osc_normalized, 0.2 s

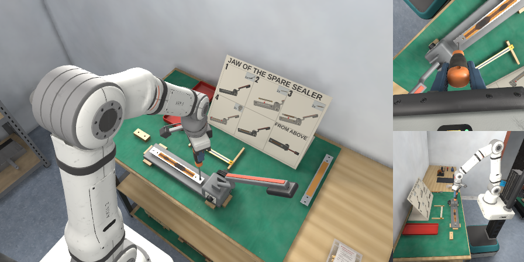R 455 11 218, 3 -3 -100, 59 81 0, 31. Base. Camera 31 -288 978, 51 36 -78, 55 -84 -3

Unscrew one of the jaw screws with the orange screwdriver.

[-0.003, -0.001, 0.000, 0.001, 0.015, 0.696, 0.60, 0.000, 0.000, 0.000]
